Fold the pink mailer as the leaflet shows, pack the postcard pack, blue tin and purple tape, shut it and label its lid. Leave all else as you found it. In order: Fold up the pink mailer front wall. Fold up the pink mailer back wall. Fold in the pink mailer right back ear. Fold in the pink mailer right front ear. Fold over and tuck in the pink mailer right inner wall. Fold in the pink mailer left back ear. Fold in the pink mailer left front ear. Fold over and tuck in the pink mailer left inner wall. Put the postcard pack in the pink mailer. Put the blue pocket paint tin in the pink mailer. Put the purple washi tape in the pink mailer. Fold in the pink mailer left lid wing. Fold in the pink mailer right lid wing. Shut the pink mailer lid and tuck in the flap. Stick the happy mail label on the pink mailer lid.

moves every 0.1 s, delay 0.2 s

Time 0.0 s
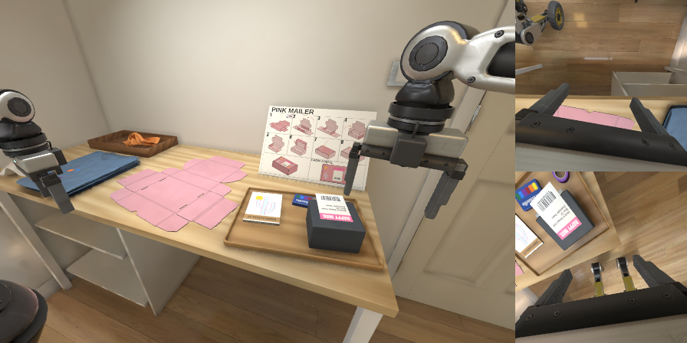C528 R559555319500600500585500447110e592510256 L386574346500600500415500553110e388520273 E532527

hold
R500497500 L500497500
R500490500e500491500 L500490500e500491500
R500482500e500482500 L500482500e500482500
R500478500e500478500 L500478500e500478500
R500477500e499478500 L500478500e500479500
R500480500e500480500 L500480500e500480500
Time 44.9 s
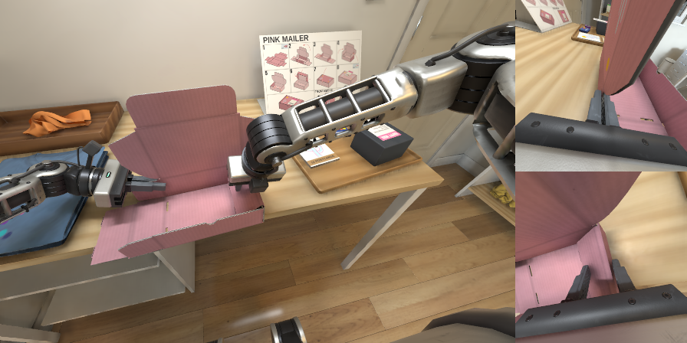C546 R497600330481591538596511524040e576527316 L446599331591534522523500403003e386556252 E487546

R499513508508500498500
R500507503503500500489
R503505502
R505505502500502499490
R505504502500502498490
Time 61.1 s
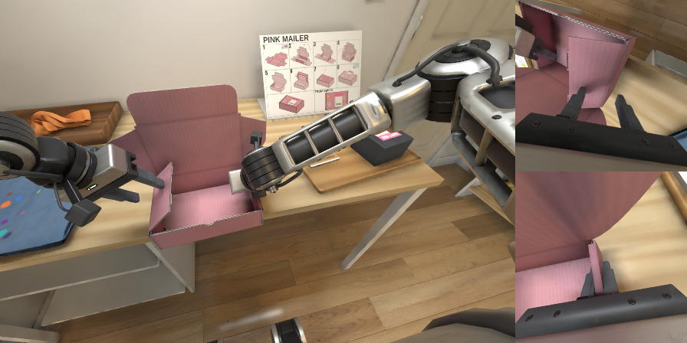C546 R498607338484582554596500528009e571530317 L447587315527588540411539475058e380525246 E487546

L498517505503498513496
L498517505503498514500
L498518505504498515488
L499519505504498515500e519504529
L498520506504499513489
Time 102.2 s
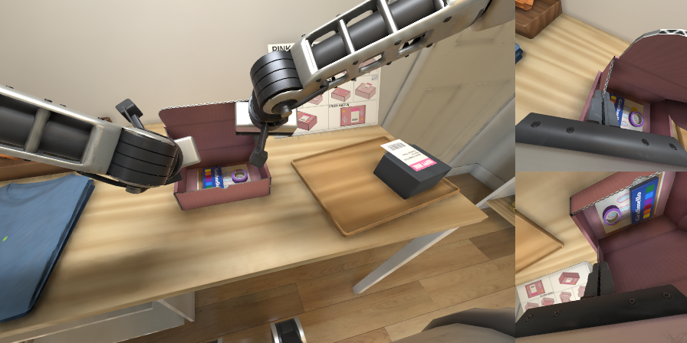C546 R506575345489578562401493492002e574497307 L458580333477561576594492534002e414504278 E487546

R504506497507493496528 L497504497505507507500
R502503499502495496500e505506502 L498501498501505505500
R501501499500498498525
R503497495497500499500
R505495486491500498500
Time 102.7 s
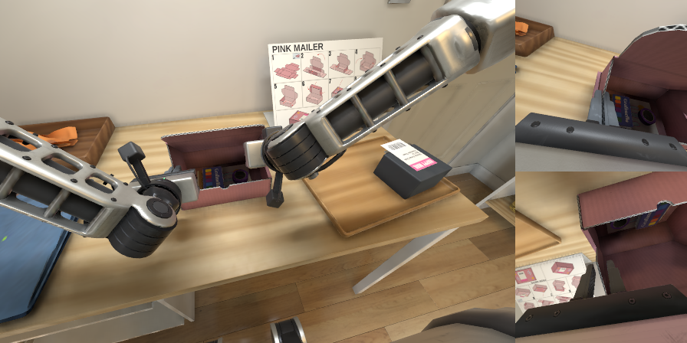C546 R508580341483563576402500478030e576505310 L457585330480543588598500522002e417510283 E487546

R507494482487500497500
R509494483485500496500
R515496490485500496500
R524498499486500497494e532505488
R533499507486500497500e540512486
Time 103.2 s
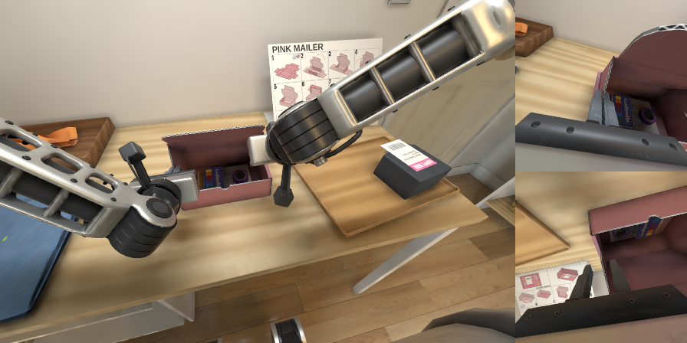C546 R511578335486576564402500478032e581501306 L457585330480543588598500522002e417510283 E487546

R538497514485500497500e540513483
R531493522482501496500e524513491
R519489528479500494505e500508504
R504478518482488493500
R491465499490470494507
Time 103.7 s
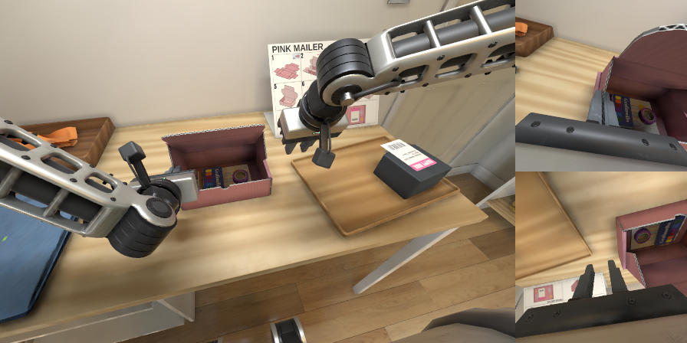C546 R527576340491592539402500479026e598506299 L457585330480543588598500522002e417509283 E487546

R482460488495460495500
R476463486497457495508
R470470488497456495500
R465477490498456495504e469490511
R458483493502458498500e467492511
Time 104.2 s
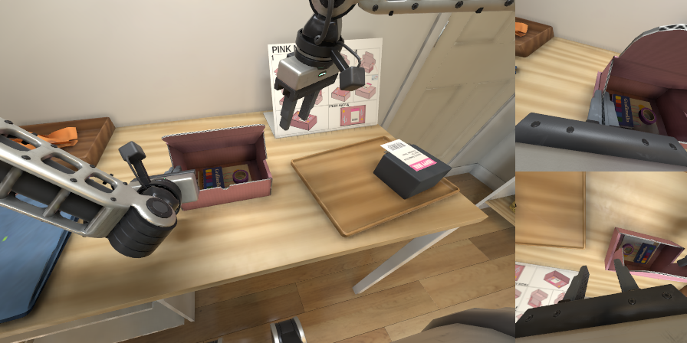C546 R522558341490598515428503431046e593503302 L457585330480543588598500522002e417509283 E487546

R450488497508462503500
R447495502512466508500
R446499506515470512500
R453500506514476512500
R463500505511481510500
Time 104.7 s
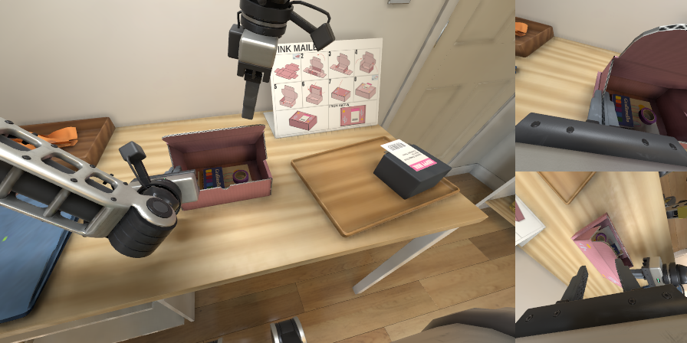C546 R497550338480597513495513401050e577501308 L457585330480543588598500522002e418509283 E487546

R476500504507488507500
hold
hold
hold
R500500500
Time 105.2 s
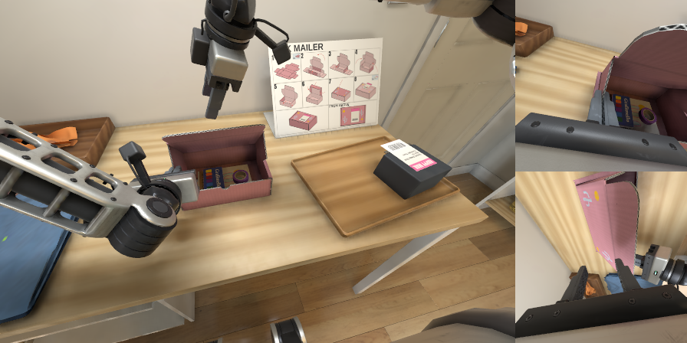C546 R480550340461590520521530407050e572505311 L457585330480543588598500522002e417509283 E487546

R500501499
R501504497
R502507494501500500500
R503511488502500501500e508498497
R504514483505500501503
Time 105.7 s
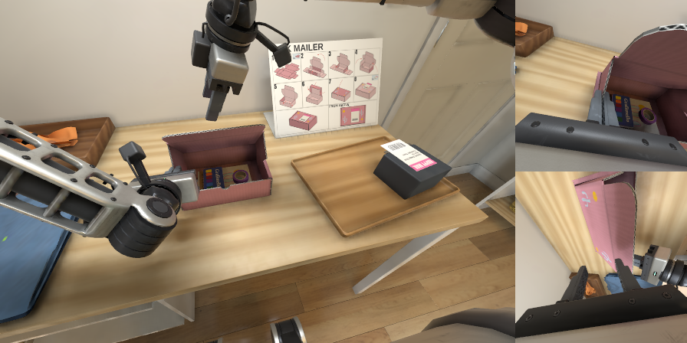C546 R481551339461590521521531407050e572505311 L457585330480543588598500522002e417509283 E487546

R504515484509500502500
R503517487511500502500
R503520490513500502500
R502521494515500503503
R501521499515500503500
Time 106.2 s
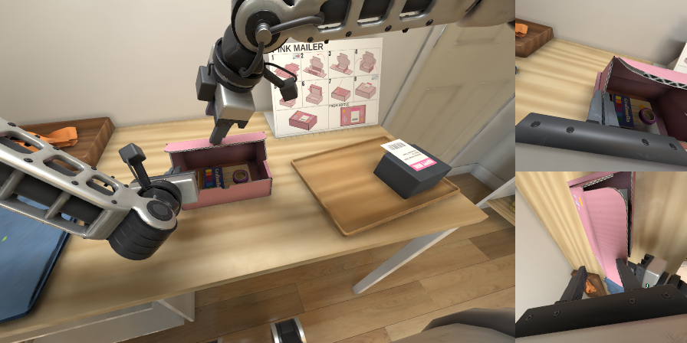C546 R482558332457584535519546413053e577503309 L457585330480542589598500521002e418510283 E487546

R500519503514500503503
R499516506511499502500
R499513506508499501500
R499508505505500501500e496504503
R500503502501501500500
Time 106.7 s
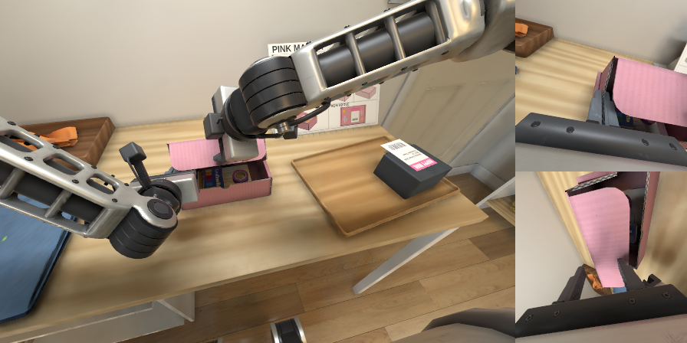C546 R482567332452569554516567428058e577507311 L457585330480543588598500522002e418510283 E487546

R501496497496500498500
R502491494492500497503
R502489496491501498500 L500499500501500500500
R501490498492500498500 L500499500501500500526
R500493500496500499500
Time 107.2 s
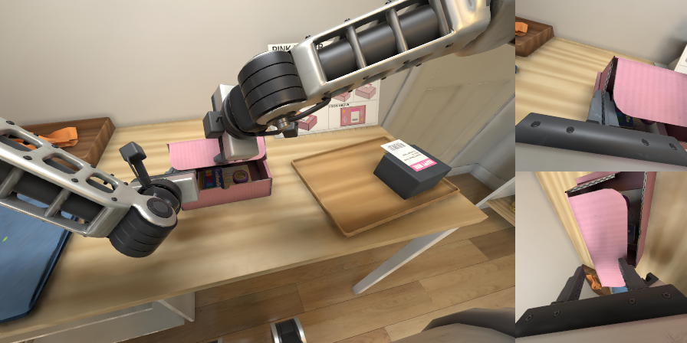C546 R482565331454573550517563425061e577505310 L457585330480543588598500522002e417510283 E487546

L500500497501500500528
R500500500500500500500 L501500489500500500500
L502499481498500500500e502497499
L501498479495500499500e499492496
L497498482492500498500e489490490
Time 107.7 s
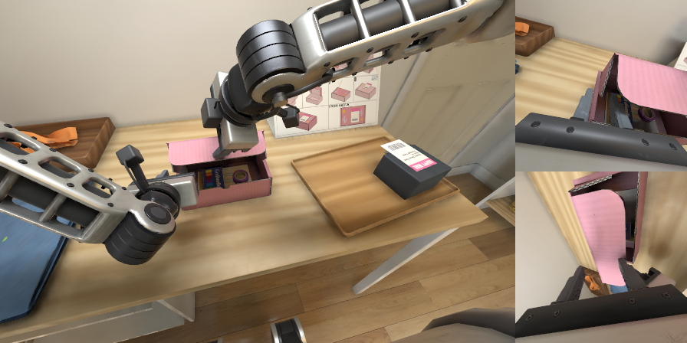C546 R483563331455576546518559421061e577503309 L457585327480543588598500522030e417510283 E487546

L484499487488499497500e466494477
L471499491484499497494e446499460
L461498496477500496500e438500443
L459495503472500494490e449501442
L469490513472500493500e472503463
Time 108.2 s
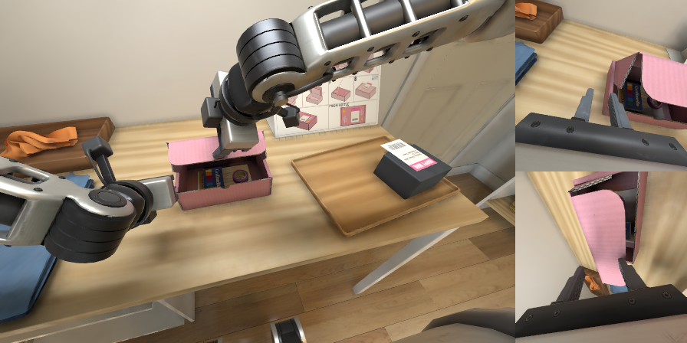C546 R483563331455576546518559421061e578503309 L448584319482563575597501523024e404506272 E487546

L480488520473500494500e491506490
L488489525474501492493e502510509
L500497534478503486500e510513523
L512505544483503481497e517519534
L521509548487502481500e524523539
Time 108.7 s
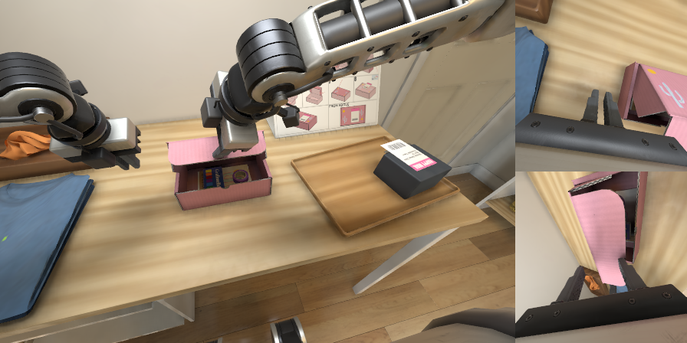C546 R483563331455576546518559421061e577503309 L435578329495594535597497522011e390509258 E487546

L526511546491502483494e530524540
L532513542495502485500
L537514539497502488500
L541516534497502490500
L544518528498502491500
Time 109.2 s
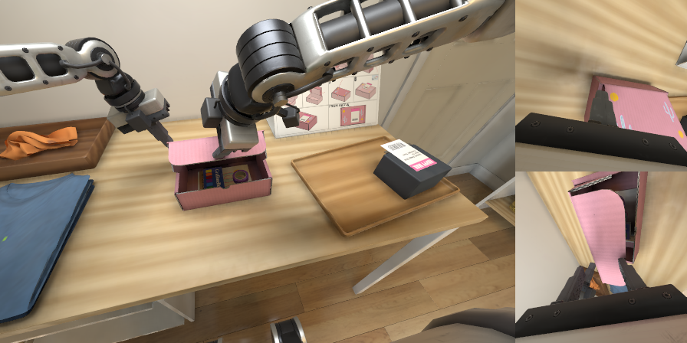C546 R483563331455576546518559421061e577503309 L449584354528595516593469521000e404521278 E487546

L547520521498501493500
L547520515499501495500
L537518505499501497500
L524514497
L511507497
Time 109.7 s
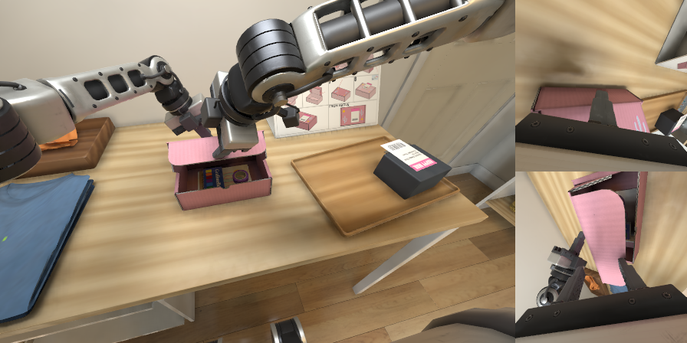C546 R483563331455576546518559421061e577503309 L474593366542590510588457520000e429534291 E487546

L503503498500500500500
L500501500
hold
hold
R500510498501500500500 L501500498500501500500
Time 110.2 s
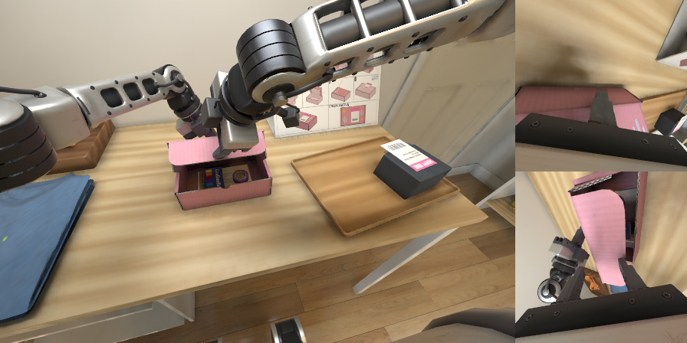C546 R483563331455576546518559421061e577503309 L478596365543590510588456520000e432537292 E487546

R501521497502500501500 L502500496
R501526498505500501500
R501525499508501502497e493514507
R500523501509500502500
R499521503509500502496
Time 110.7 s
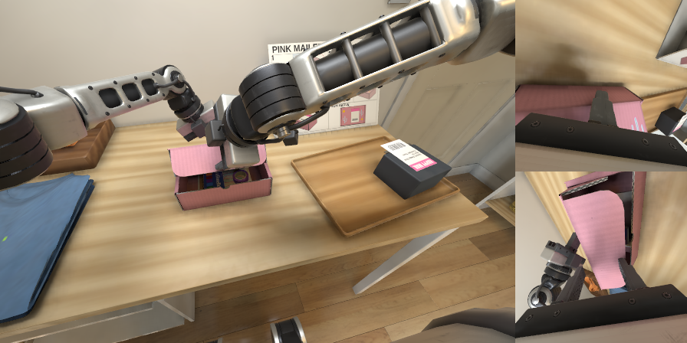C546 R483571330454573550517563424060e577507311 L479596364543590510588456519000e431536292 E487546

R499519504509500502500
R499515505509500502492
R499511505508500501500
R499508504507501501492
R500509501506501501500
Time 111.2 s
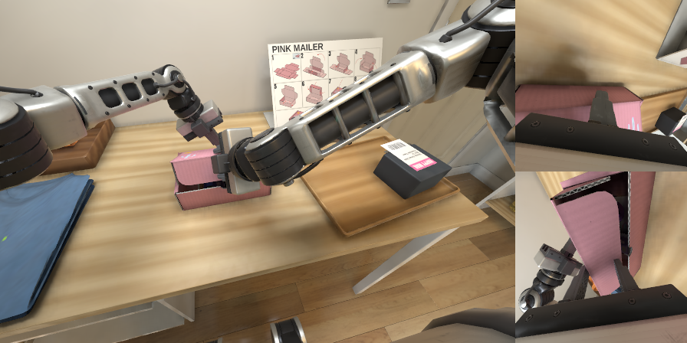C546 R483581331451562561514575436046e573517315 L478596365543590510588456519000e431536292 E487546

R501511499505500501493
R501512498504500501500e496509503
R502511496502500500509
R502508492495500498500
R503505489488500497512
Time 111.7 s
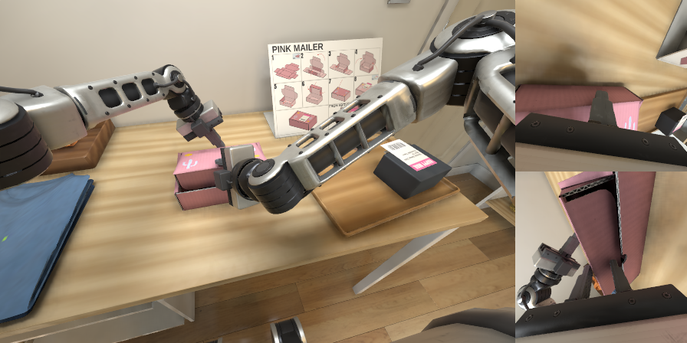C546 R483586330450554567513582443033e571523316 L479596365543590510588456519000e431536292 E487546

R503510489485500497500
R502517490486500497504
R502520492490500497500
R501519495494500498500
R500516497
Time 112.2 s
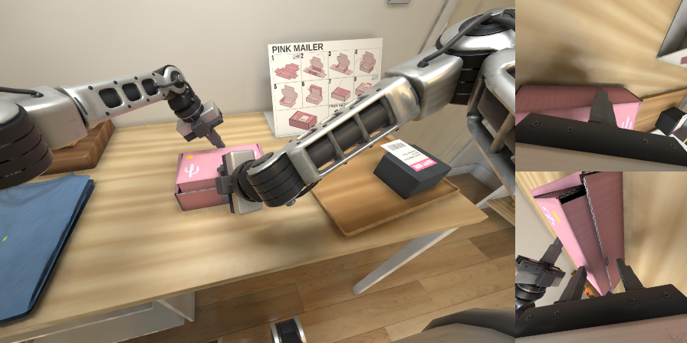C546 R484592325453569554516567428055e572523316 L479596364543590509588456519000e431536292 E487546

R500512499499500500500
hold
R500502500
hold
hold
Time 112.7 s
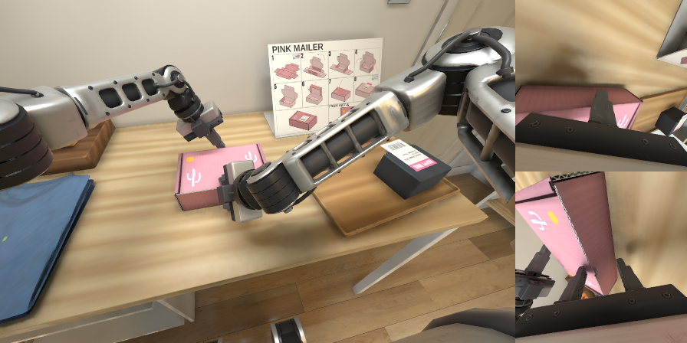C546 R484598324453572552517565426055e571527317 L479596364543590510588456519000e431536292 E487546

R512479502500504499497e509480496 L497482499500500503500
R526459505501509498500e518464490 L493465497499500507500
R539459510502516496500e522467488 L488463484497500513500
R549470515503522494495e521476488 L484473472496500518500
R554476518504525494500e521482488 L484481473496500517500
R556479518504527493496e518486489 L488487478496500513500
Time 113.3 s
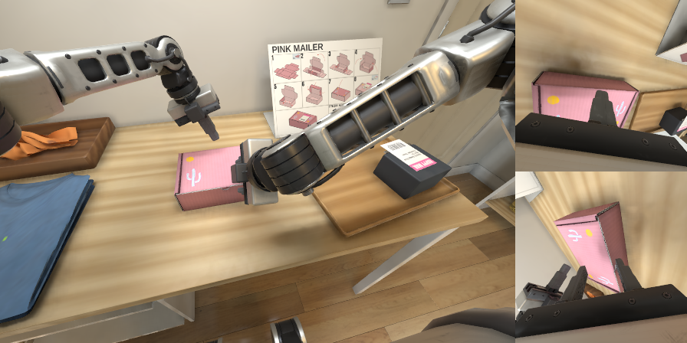C546 R497584327467573560506565425047e578517314 L475583360529595507593470520000e429527291 E487546

R557480519504528493500e516487489 L494494488498500507500
R557481519504528493497e516489489 L498498496
R558486520504528493500e515494490
R559491520505528492497e514497492
R560498520505528492500e511503495
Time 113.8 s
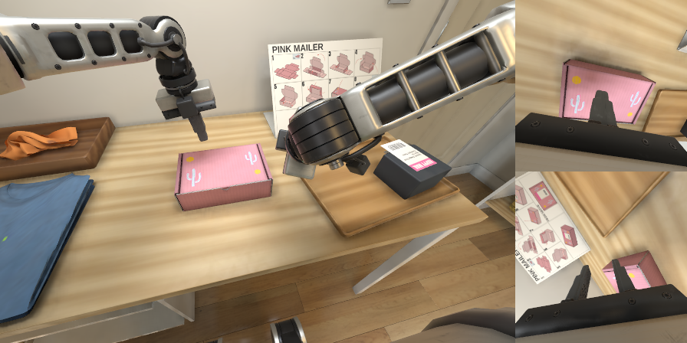C546 R528574336509570571478571433040e589509307 L470578352513599504597486521000e426517289 E487546

R559503520504529493496e510507497
R559508519504529493500e508510499
R559510519504528492497e507511500
R559511519505528492500e506512501
R557511518505527493500e503512502
